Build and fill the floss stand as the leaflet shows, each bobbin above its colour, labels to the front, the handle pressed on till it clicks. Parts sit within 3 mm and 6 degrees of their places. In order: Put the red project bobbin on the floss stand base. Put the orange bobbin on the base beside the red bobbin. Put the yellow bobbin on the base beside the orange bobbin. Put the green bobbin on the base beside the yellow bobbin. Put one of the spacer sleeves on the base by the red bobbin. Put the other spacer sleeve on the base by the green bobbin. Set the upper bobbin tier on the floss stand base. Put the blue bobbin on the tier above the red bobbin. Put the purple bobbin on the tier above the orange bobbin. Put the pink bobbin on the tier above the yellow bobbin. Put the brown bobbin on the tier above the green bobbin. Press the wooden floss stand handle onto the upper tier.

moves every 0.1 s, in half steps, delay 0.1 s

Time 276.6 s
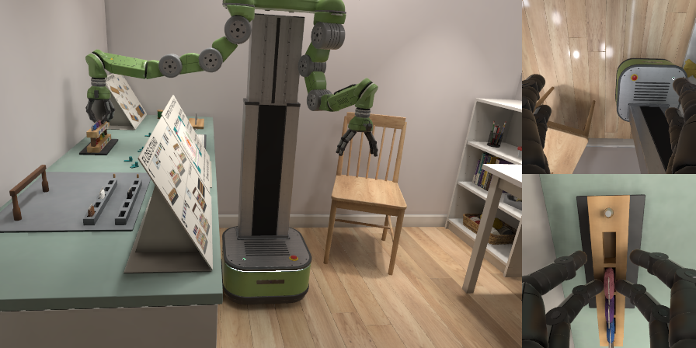C520 R324598676497600500599503516045t518470647i518530647m482514647r482486648e403536683 L603607639500600500401500486126t518574647i518426647m482426647r482574647e569566704

Rt500499500i500501500m500512500r500488500
Rt500502500i500499500m500512500r500488500
R504490502t500504500i500497500e500490500 L502490501e500488500
R504474502t500504500i500496500e500474500 L502476501e500474500
R502458501e498458499 L502460501e499458502
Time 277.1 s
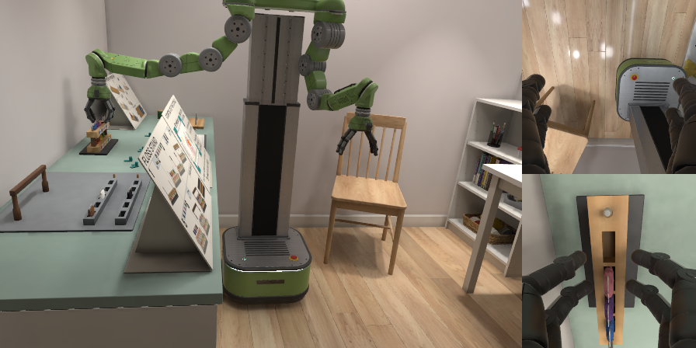C520 R324596676497600500599503516043t518471647i518530647m482527647r482472647e403533683 L603604639500600500401500486126t518574647i518426647m482426647r482574647e569563704

R502448501e498450499 L502450501e500450500
R502440501e498448499 L502442501e500448500
R504444502e498450499 L502446501e500450500
R504450502e498452499 L502452501e500452500
R502456501e498454499 L502456501e500454500
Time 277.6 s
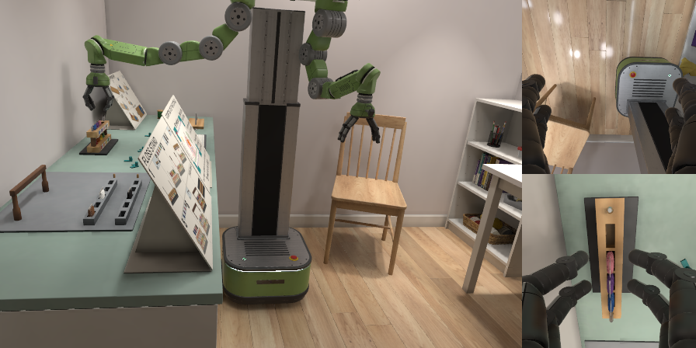C520 R324582676497600500599503516040t518472647i518528647m482528647r482472647e403520683 L603590639500600500401500486126t518574647i518426647m482426647r482574647e569550704

R502464501e498458499 L502464501e499460502
R502478501e498470499 L502480501e499476502
hold
hold
hold
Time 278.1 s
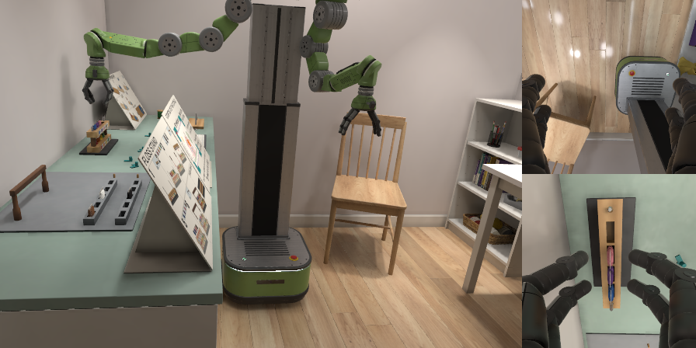C520 R324577676497600500599503516040t518472647i518528647m482528647r482472647e403514683 L603586639500600500401500486126t518574647i518426647m482426647r482574647e569544704

L502500501
hold
B502500500
B507500500
B515500500
B522500500
